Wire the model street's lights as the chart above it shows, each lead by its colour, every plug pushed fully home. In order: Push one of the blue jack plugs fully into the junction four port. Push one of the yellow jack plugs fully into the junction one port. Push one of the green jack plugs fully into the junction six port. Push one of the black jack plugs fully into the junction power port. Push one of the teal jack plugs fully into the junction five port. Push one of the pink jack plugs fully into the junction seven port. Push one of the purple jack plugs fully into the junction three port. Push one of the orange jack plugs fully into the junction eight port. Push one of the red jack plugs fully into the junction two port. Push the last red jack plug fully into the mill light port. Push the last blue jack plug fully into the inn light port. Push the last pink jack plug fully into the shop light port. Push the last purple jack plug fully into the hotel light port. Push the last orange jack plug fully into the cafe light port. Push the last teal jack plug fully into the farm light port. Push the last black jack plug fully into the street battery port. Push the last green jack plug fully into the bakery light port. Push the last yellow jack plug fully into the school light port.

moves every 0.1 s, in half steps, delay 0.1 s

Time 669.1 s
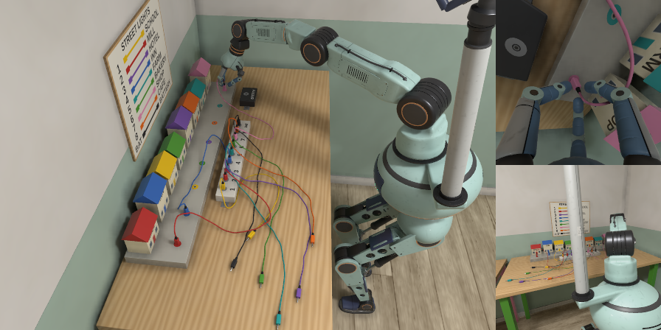C544 R470739626466594504407466511027t500478647i518511646m482510646e555667565

hold
Rt500501500m501500500
R503492497
R510478496
R521456491
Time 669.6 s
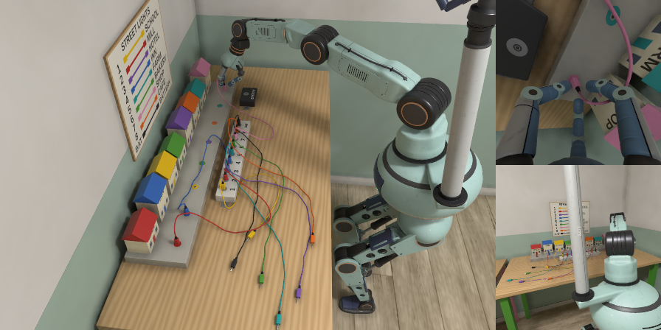C544 R471737625466594504407466511028t500478647i519511646m481511647e555665565

R533434483498502499500
R544428462495506496500
R550436436490512492500
R551452413486516488500
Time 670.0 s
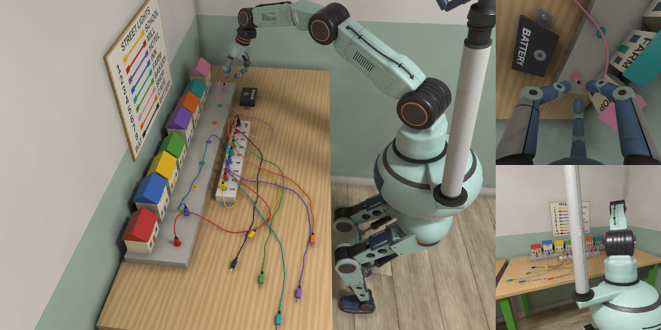C544 R479724619467594503407467515028t500478647i519511646m481511647e559645560

R547470401483518484500
R544482393481520483500
R543486390479522483500
R543486390477522482500
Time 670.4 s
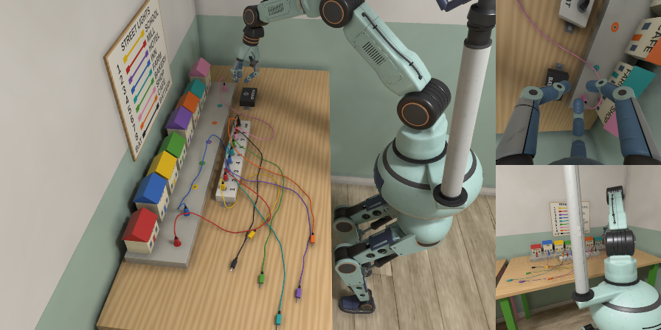C544 R489717597477597496408479532028t500478647i519511646m481511647e564625548

R543488390475524481500
R544488388476526479500
R544488388476526479500
R545492391473526480500
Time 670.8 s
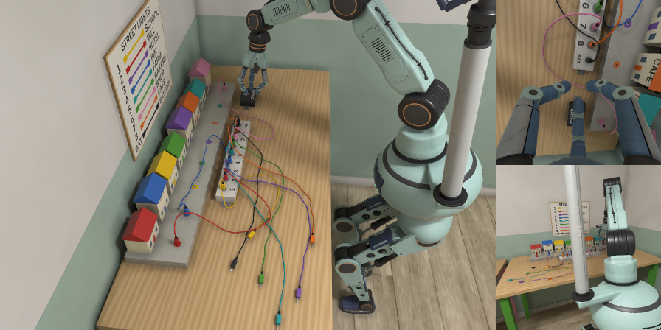C544 R499714572488598483414498551028t500478647i519511646m481511647e569615538

R542496392473526480500
R543502390474528479500
R544506388472528478500
R543510390472528478500
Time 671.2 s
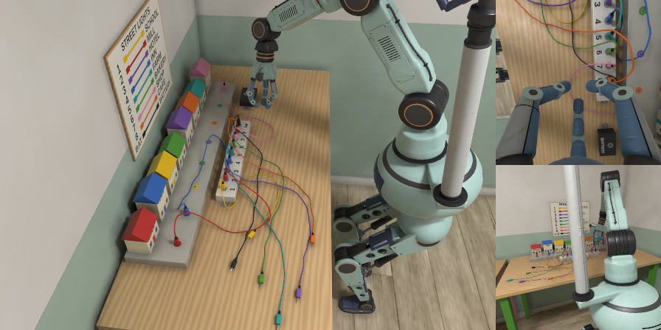C544 R509713548496594467428520566028t500478647i519511646m481511647e573608530

R544514393474528479500
R542516392473528480500
R543518390473528480500
R544518393473528480500
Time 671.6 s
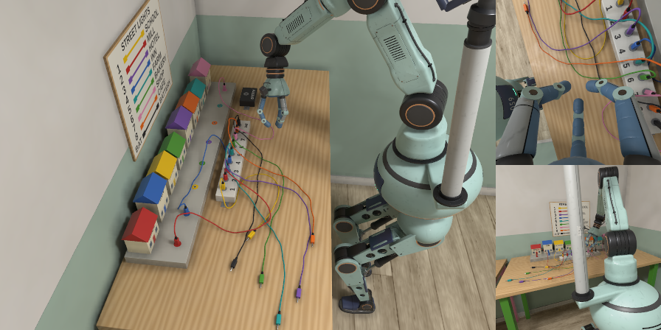C544 R519716523501587450448543574028t500478647i519511646m481511647e576604524

R545518391473528480500
R542516392475526481500
R542516392475526481500
R544516393477524482500
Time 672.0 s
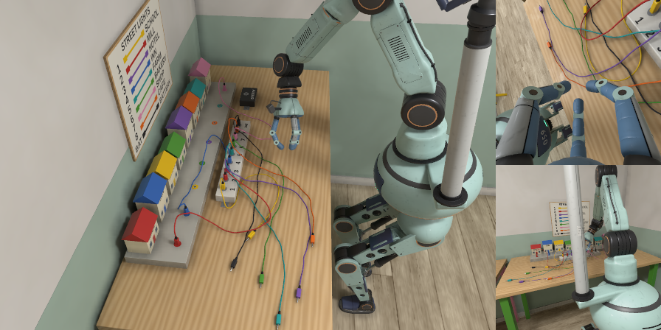C544 R529719499501576435471562573028t500478647i520511646m481511647e578603520

R545518391478522485500
R544520388478522485500
R542522392480522485500
R541534400482520486500
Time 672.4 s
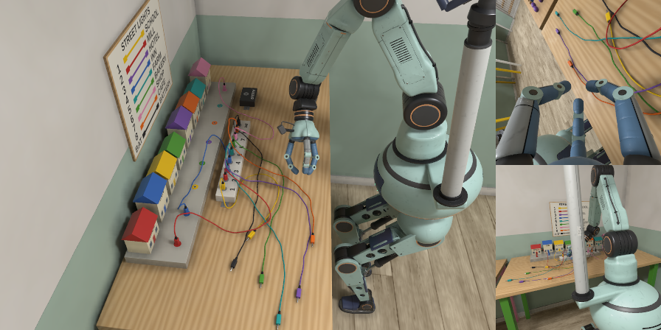C544 R539723474497565424491575565028t500478647i520511646m481511647e576603515

R533554419485516489500
R522566442488512493500
R510562471493508495500
R505548489
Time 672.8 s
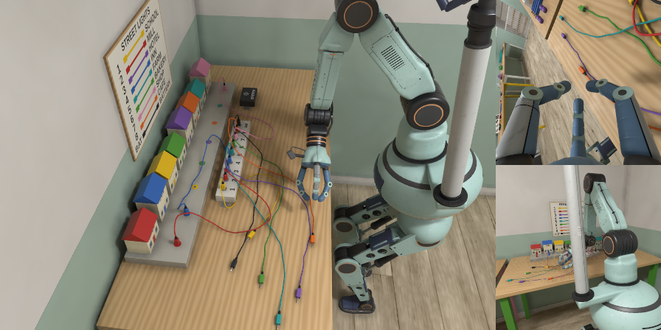C544 R545734459493558419504581558028t500478647i520511646m481511647e565610510

R504530491498502499500
R505518489
R503510493
R500504496
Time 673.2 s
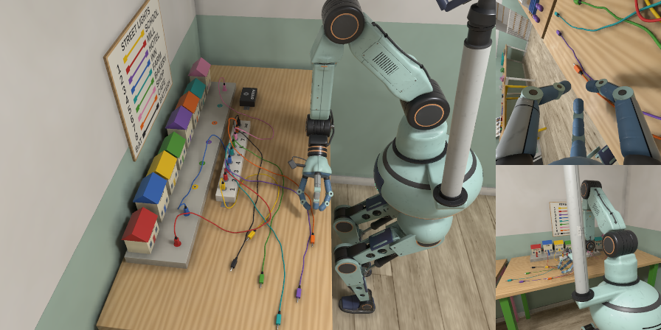C544 R546740457493557418505582557028t500478647i520511646m481511647e558617509

hold
hold
R496498483
R489498463
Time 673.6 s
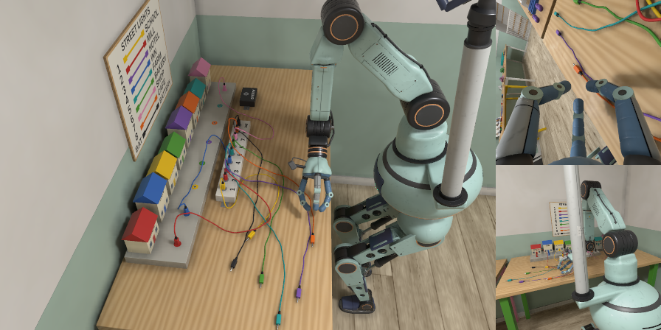C544 R546741456493558419505582557028t500478647i520511646m481511647e557618509

R480498438
R473496418500502500500
R467494400500504500500
R467494391499506502500
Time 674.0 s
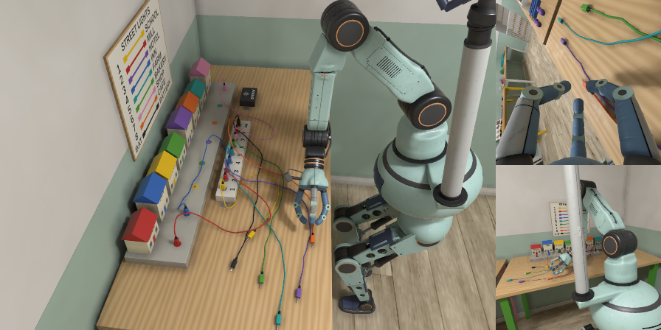C544 R541740441492558419506582557028t500478647i520511646m481511647e557618500

R468494394
R470494404498504499500
R477494426
R484498450
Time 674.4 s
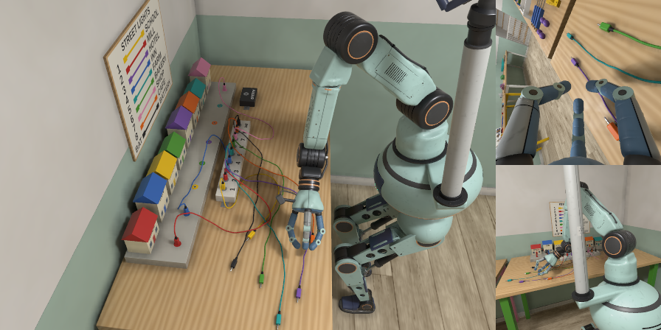C544 R535739419490557419508582557028t500478647i520511646m481511647e559619486

R493504469499502502500
R501510481
R502510490
R500506494
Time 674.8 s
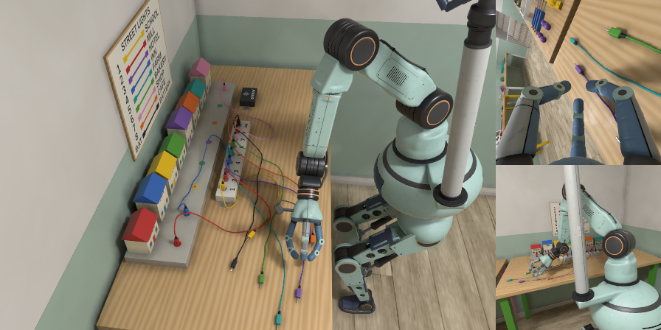C544 R533740412490557419507582557028t500478647i520511646m481511647e559621481

hold
hold
hold
R498508480500502500500i499500501
R494518456500506500500
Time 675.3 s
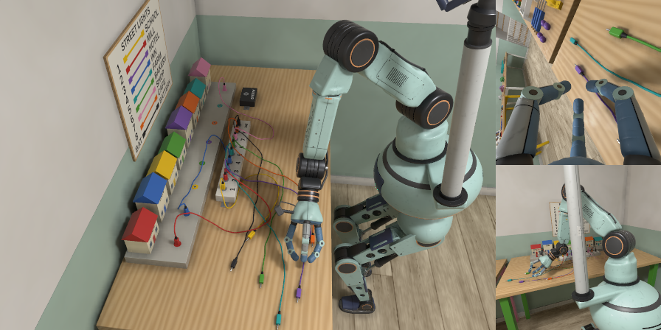C544 R533740412489557419507582557028t500478647i520511646m481511647e558621480

R492520447500506500500i499500500
R492518447500506500500
R491518449500506500500
R491520453500506500500
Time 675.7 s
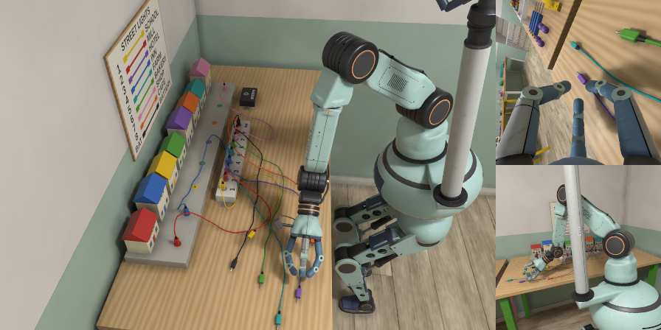C544 R532744401486557419510582556027t500478647i519511647m481511647e558626473

R495520470
R499520487
R499520497
R498516499
